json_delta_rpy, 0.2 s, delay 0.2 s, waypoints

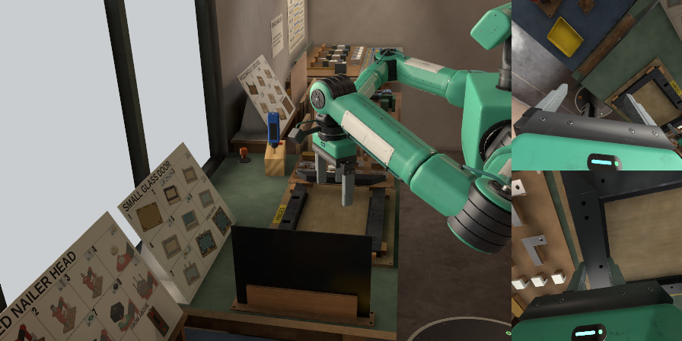R 514 -179 62, 1 0 -100, -1 100 0, 40. L 463 421 308, -1 0 -100, 56 -83 0, 110. Base. Camera 342 1461 821, 25 -88 -41, -97 -25 -6

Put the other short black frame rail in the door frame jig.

{"right": {"position": {"x": 0.5, "y": -0.3, "z": -10.8}, "rotation": {"roll": 0.2, "pitch": -0.1, "yaw": -0.4}, "grip": 0.27}, "left": {"position": {"x": -0.6, "y": 0.0, "z": 0.2}}, "base": {"forward": 0.3, "left": 0.0, "turn_left": 0.0}}
